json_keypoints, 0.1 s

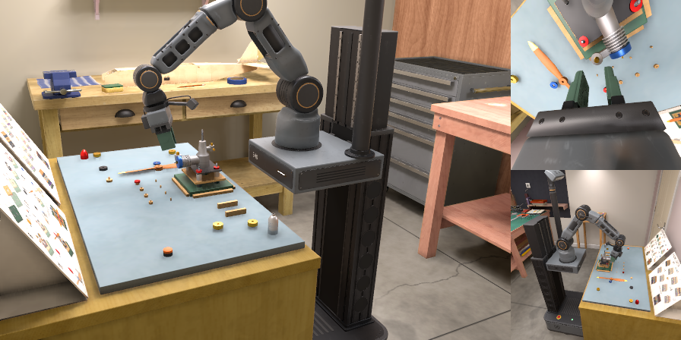R 474 -11 138, -24 9 -97, 36 93 0, 29. Base. Camera 852 1285 550, -42 -84 -34, -90 44 2
{"arm": {"points": [502.3, -22.0, 254.1, 464.7, -34.0, 138.2, 482.3, 11.4, 138.0]}, "base": [0.0, 0.0, 0.000]}

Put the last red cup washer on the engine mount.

{"arm": {"points": [531.3, -32.4, 231.1, 506.6, -48.1, 111.9, 534.9, -4.6, 111.6]}, "base": [0.2, 0.0, 0.001]}
